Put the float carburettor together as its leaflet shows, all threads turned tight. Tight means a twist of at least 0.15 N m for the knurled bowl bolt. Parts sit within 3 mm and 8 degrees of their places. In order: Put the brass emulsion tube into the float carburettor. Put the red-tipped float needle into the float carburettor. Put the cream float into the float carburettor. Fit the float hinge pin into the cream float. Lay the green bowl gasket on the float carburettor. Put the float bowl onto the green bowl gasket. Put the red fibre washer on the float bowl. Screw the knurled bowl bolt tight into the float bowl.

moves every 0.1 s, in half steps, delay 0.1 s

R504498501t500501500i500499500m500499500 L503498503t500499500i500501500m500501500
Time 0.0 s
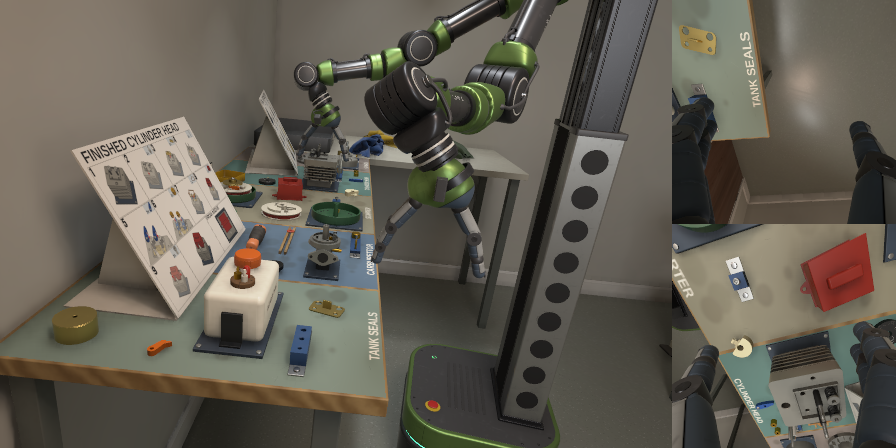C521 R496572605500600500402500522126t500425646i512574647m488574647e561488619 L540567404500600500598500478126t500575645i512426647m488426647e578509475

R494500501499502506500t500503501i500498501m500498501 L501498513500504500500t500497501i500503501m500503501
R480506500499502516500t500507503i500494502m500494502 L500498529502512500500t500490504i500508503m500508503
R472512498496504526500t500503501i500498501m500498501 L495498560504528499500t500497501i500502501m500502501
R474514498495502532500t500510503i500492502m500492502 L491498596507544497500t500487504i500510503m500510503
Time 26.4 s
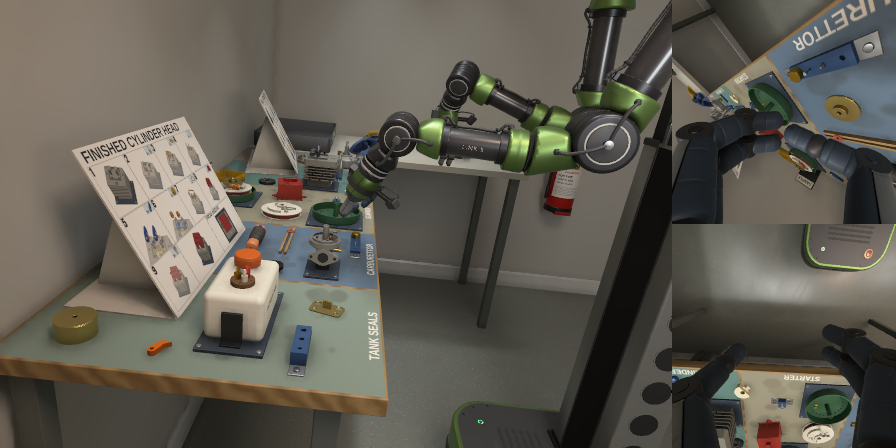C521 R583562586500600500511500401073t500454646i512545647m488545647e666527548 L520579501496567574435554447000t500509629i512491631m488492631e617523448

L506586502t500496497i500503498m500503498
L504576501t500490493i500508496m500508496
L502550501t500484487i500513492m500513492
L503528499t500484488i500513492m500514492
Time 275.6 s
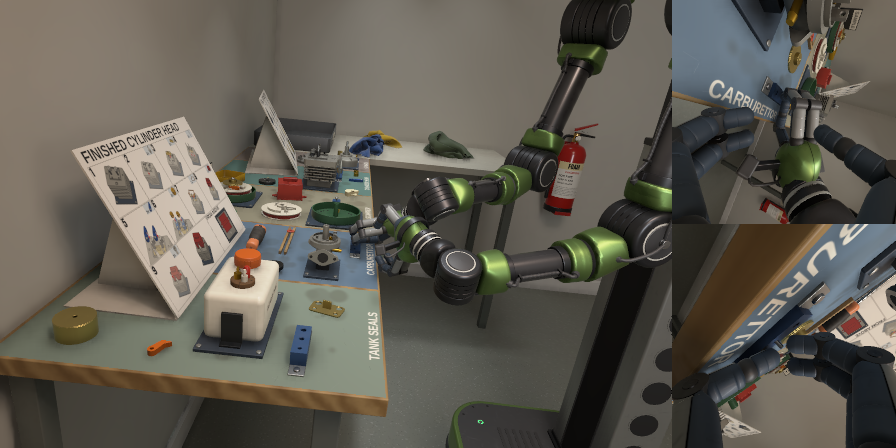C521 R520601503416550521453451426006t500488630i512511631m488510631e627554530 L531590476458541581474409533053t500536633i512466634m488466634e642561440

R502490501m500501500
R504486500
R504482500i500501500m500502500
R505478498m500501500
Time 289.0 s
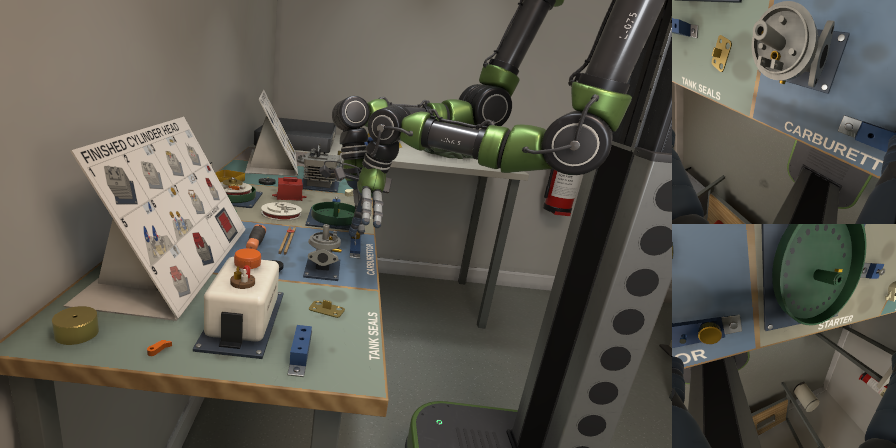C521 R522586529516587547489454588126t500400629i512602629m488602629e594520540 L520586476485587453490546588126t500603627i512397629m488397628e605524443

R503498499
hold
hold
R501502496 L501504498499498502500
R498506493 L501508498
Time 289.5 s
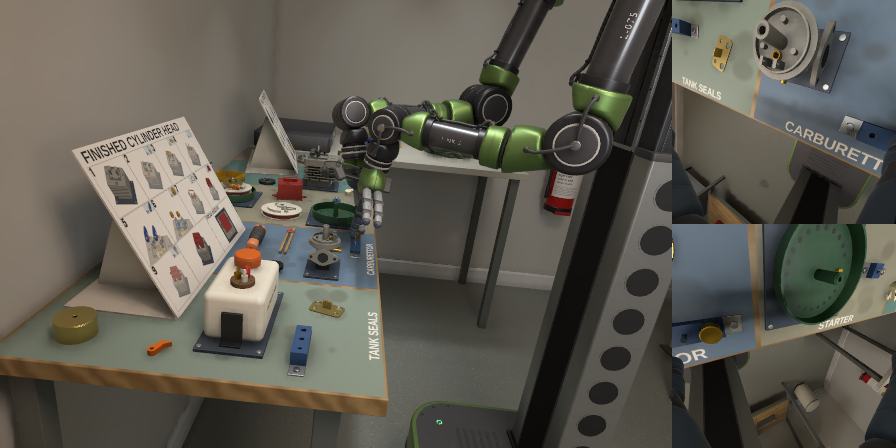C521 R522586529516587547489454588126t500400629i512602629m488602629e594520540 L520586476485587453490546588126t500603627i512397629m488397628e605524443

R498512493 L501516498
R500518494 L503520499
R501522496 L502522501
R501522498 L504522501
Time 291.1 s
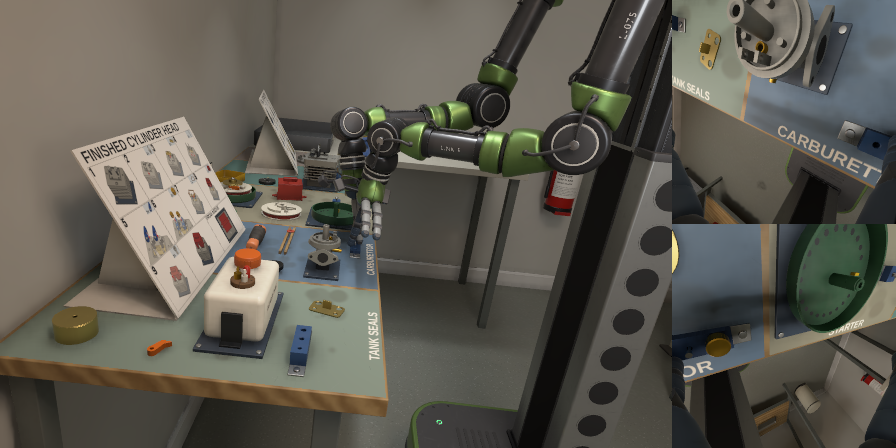C521 R521592528516587547489454588126t500400629i512602629m488602629e593520540 L520592476484587453489546588126t500603627i512397629m488397628e605524443

hold
R499498497 L506498502t500501499
R499500497 L506500502
R497500497 L506500502
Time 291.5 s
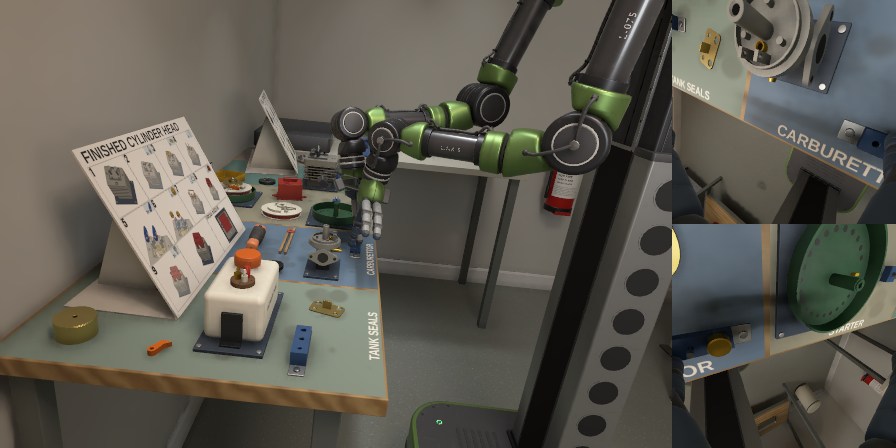C521 R521592527516587547489454588126t500400629i512602629m488602629e592520540 L521592476485587453489546588126t500600629i512397629m488397628e605524443

L506500502
R499498497 Lt500502498
Rt500497498 L504498501
Rt500496497 Lt500503498
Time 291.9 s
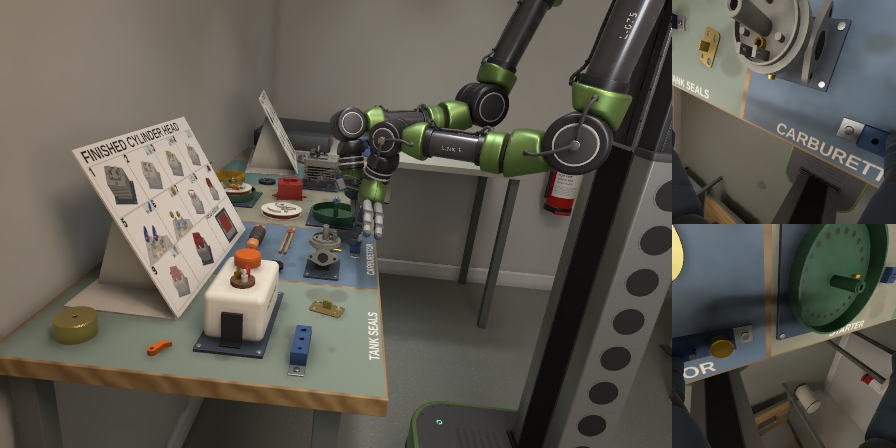C521 R521592527516587547489454588126t500400629i512602629m488602629e592519539 L521593476484587453489546588126t500601628i512397629m488397628e605524443

R502500501496500505500 L500500500503500497500
R504502501493500508500t500497497 L499504497507500492500t500502498
R505506504489500513500t500497497 L497506497511500487500t500502498
R509508505485500516500 L497508497515502484500
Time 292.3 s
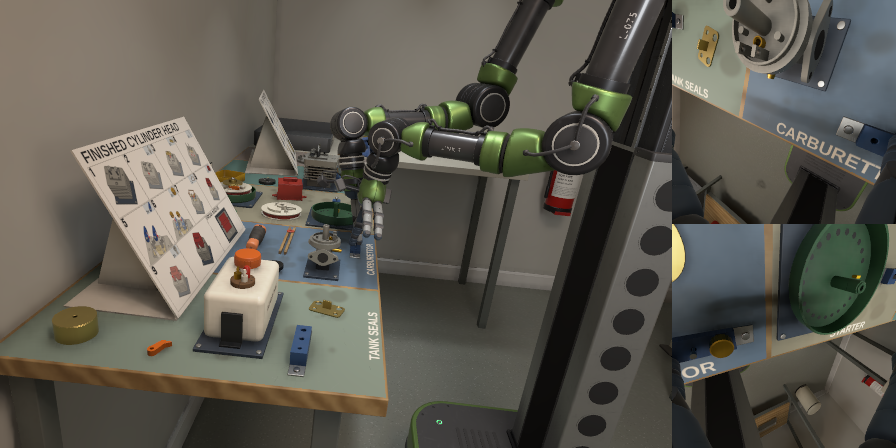C521 R521592527514587546489455589126t500397627i512602629m488602629e593520540 L521593476486587454489545589126t500603627i512397629m488397628e605524443

R508510507482500519500 L497510497516502480500
R510512508481502521500 L495512496519502479500
R510512508481502523500 L496512494519500477500t500500499
R510514508481502523500 L496514494519500477500
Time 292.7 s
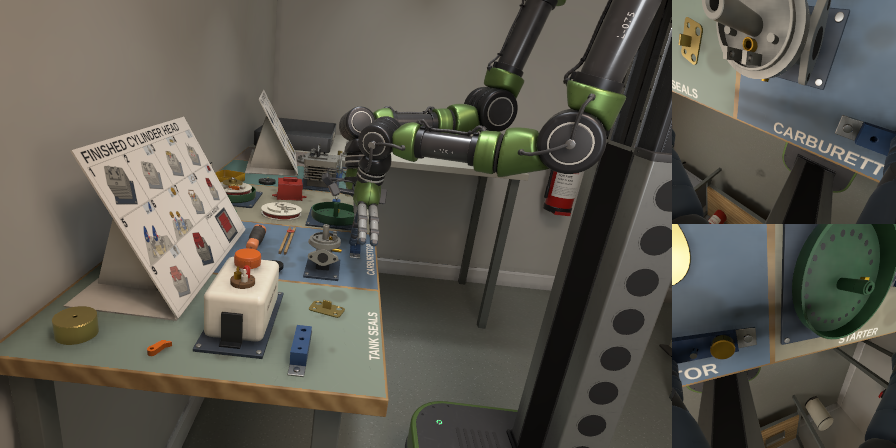C521 R521594528506592539493462592126t500396626i512602629m488602629e600522542 L521594476494592461493539592126t500604626i512397629m488397628e602524443

R510514508481500523500t500499499 L496514494519500479500t500499500
R509514505483500521500 L498514495518500481500
R507512505484500520500 L497512497515500482500t500503497
R507508505488500515500t500501500 L499508497514500486500t500504496
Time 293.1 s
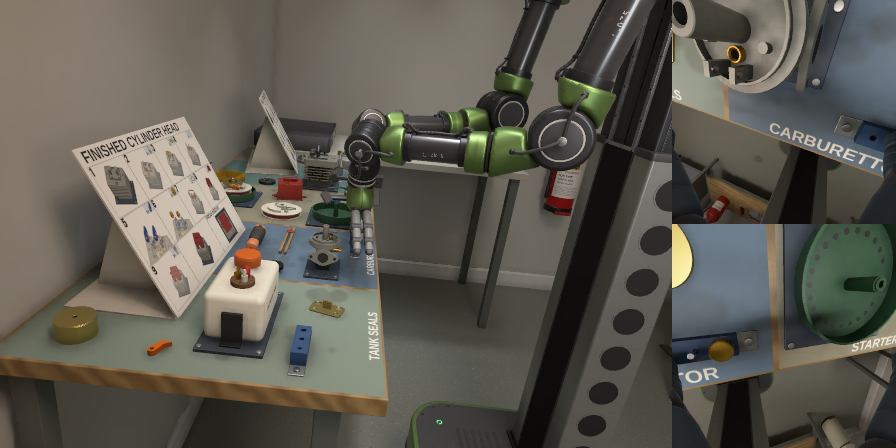C521 R522596529495596529497471596126t500396626i512602629m488602629e608524545 L520597475505595470497530595126t500600629i512397629m488397628e597523444

R506502502492500510500 L501504498t500505496
R502496501 L501498498504500495500t500506495
R503492499t500497498 L500492500t500505496
R502488501 L502488501
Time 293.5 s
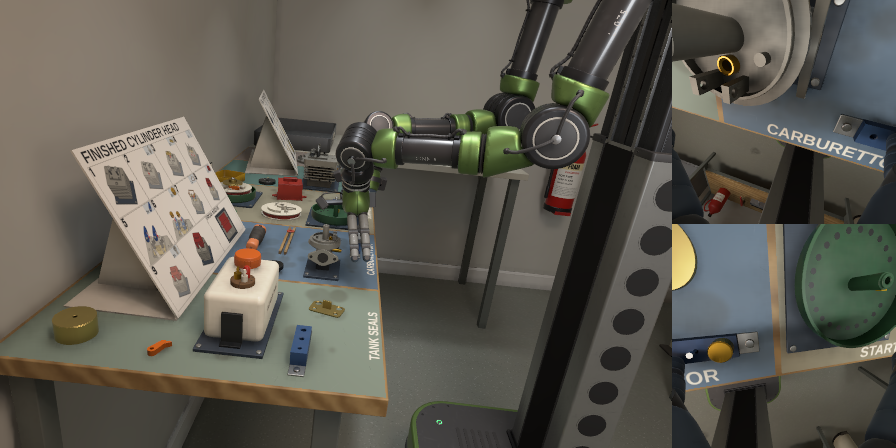C521 R523597529489597524499476597126t500401629i512602629m488602629e613524546 L520598475511596476499524597126t500602627i512397629m488397628e595522444

R502486501t500497497 L502484501t500500499
R502486501t500499499 L502484501t500498501
R502486501 L503484499t500499501
R503486499t500499499 L503486499
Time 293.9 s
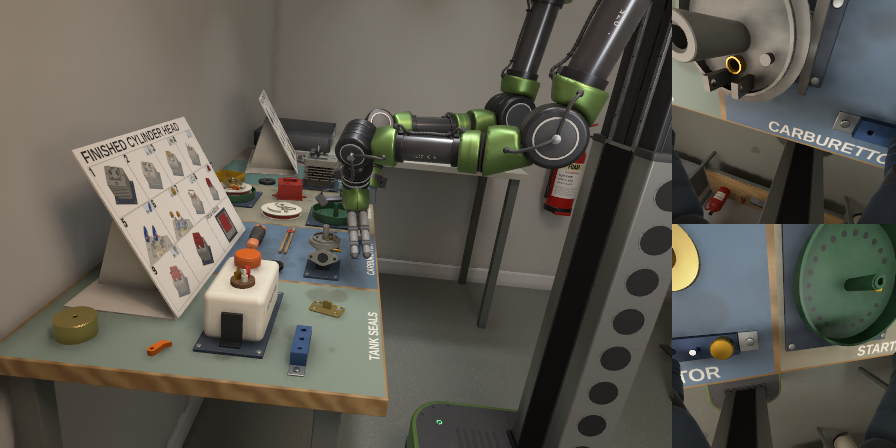C521 R523596529489597524499476597126t500398627i512602629m488602629e613524546 L520596475511596476499524597126t500603627i512397629m488397628e595522444

R503486499 L503486499
R503488499 L502488501
hold
hold
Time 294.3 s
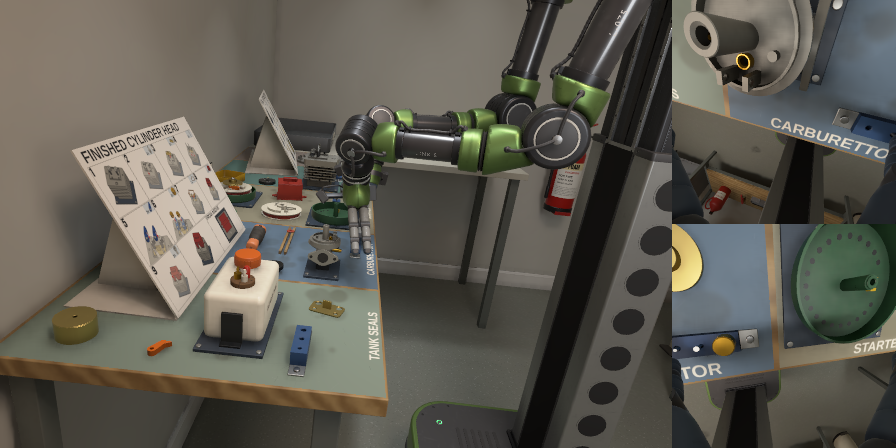C521 R523594529489596524499476597126t500398628i512602629m488602629e613524546 L520594475511596476499524597126t500604626i512397629m488397628e595523444

hold
hold
R504498501 L499498497
R505498504 L498498495
R507498505 L496498494
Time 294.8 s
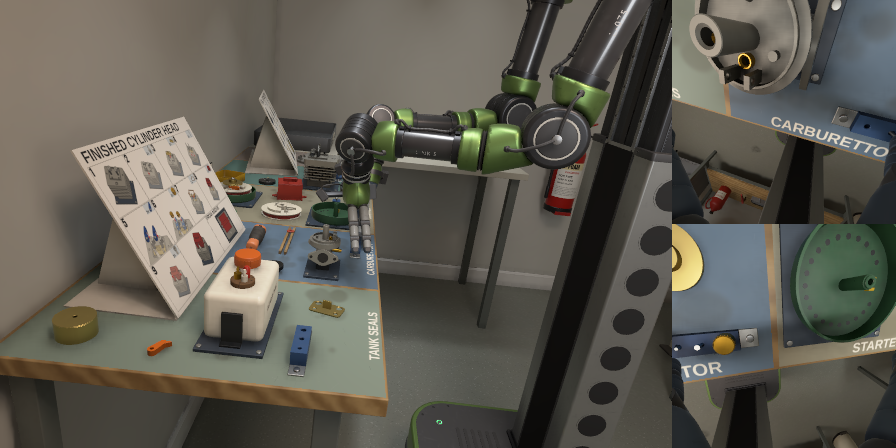C521 R523593529489597524499476597126t500398628i512602629m488602629e613524546 L520594475511596476499524597126t500604626i512397629m488397628e595522444

R507498505 L496498494
R506498502503500497500 L499498497496500505500
R502496501508500490500 L503496499492500510500
R499492497515500484500 L506492502487500517500
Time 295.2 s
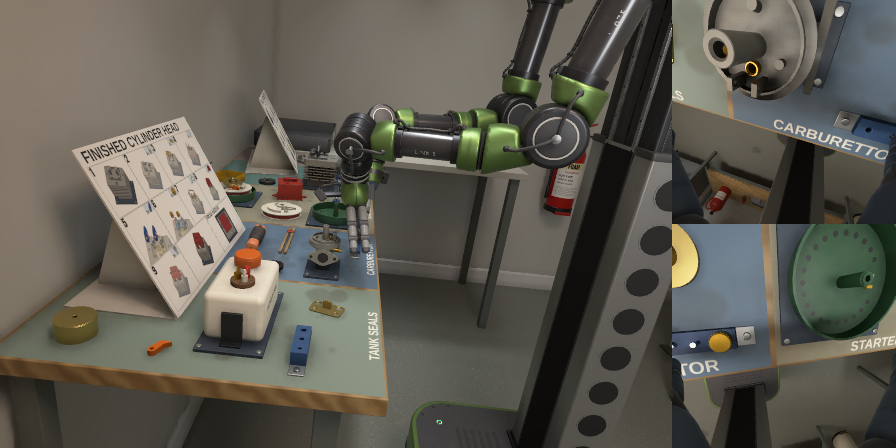C521 R524593530490596524499475597126t500398628i512602629m488602629e614524547 L519594474510596475499525597126t500604626i512397629m488397628e594522444

R495488496519500479500 L507490505483500521500
R496488494522500476500 L509490505478500524500
R495488492523500474500 L509488505477500526500
R495490492523500474500 L510488508477500526500
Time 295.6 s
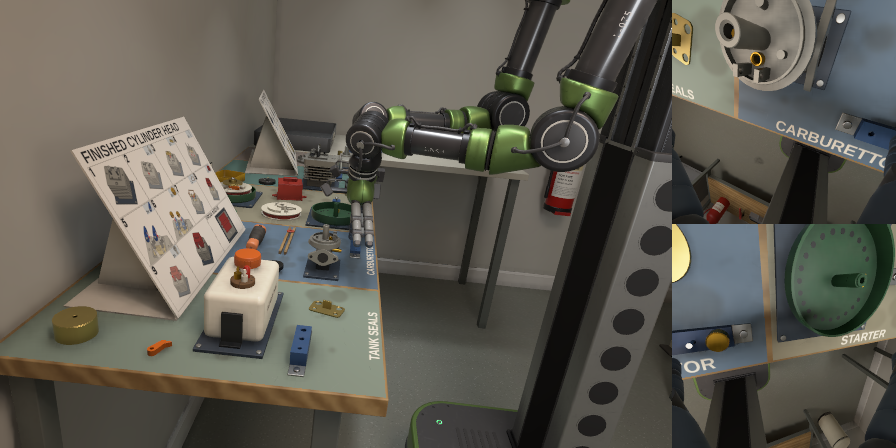C521 R523592529500594533496467594126t500398628i512602629m488602629e608524545 L519592475500594466496533594126t500604626i512397629m488397628e599523444

R493490491523500474500 L511490506477500526500
R494490493519500477500 L510490508481500523500
R496492494516500480500 L509492505484500520500
R497494497
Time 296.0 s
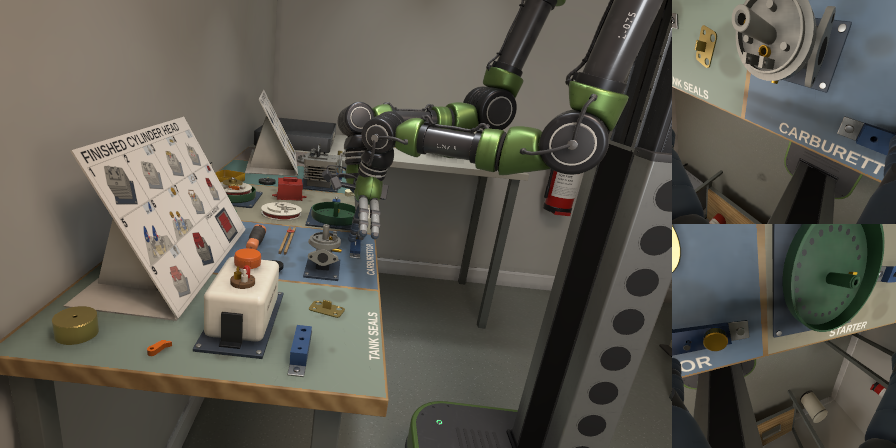C521 R522590528512589544491457590126t500398628i512602629m488602629e598521542 L520591476488589456491543590126t500604626i512397629m488397628e604524443

R499496497
L504498501497500503500
hold
hold
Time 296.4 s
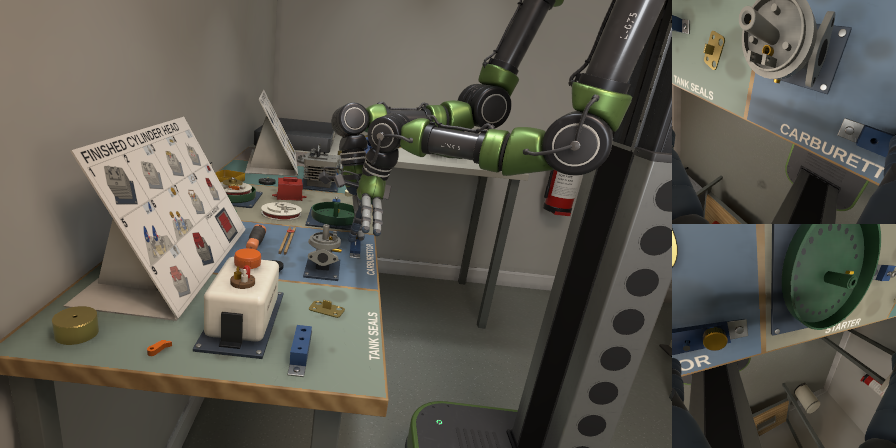C521 R522590528515587547489455588126t500398628i512602629m488602629e594520540 L521590476485587453489546588126t500604626i512397629m488397628e605524443

hold
R501502503502500501500 L502502501
R500504506 L502506501
R500508506 L504508501
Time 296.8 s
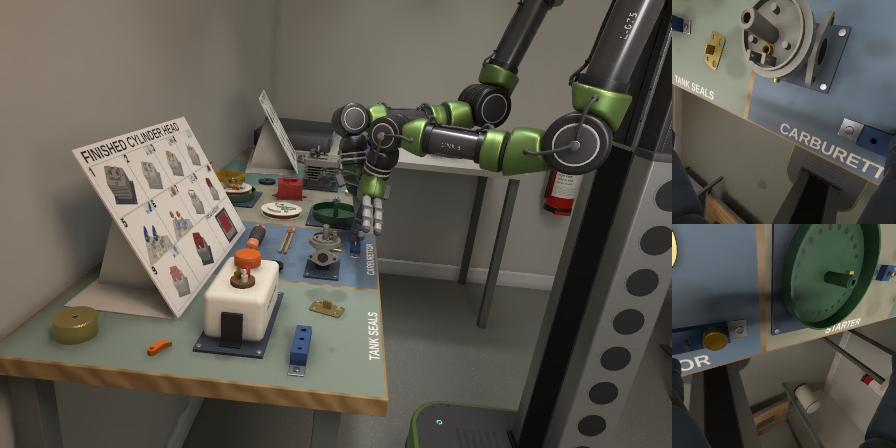C521 R522590528515587547489454588126t500398628i512602629m488602629e594520540 L521590476484587453489546588126t500604626i512397629m488397628e605524443

R500508504 L503510503
R501508503 L503510503
R501508503 L503508503
hold
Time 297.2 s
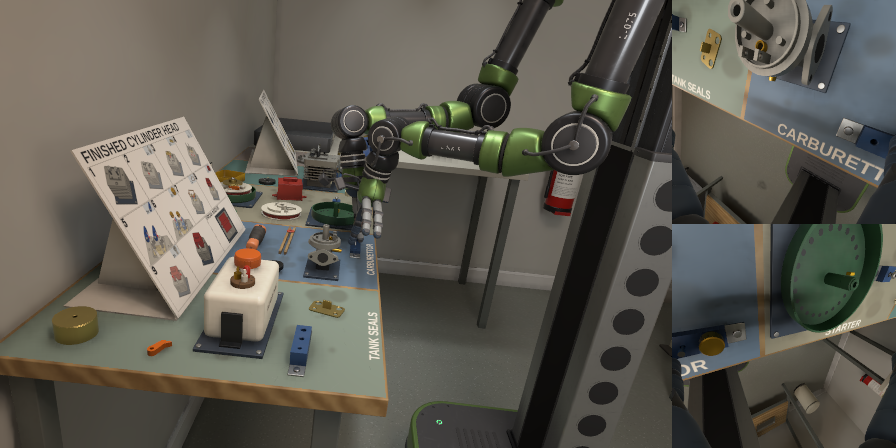C521 R521591529515587547489454588126t500398628i512602629m488602629e593520540 L521592476484587453489546588126t500604626i512397629m488397628e605524443

R500502500
L504500501
R501500498
R501500498 L504500501
L504500501
R499498497 L504500501
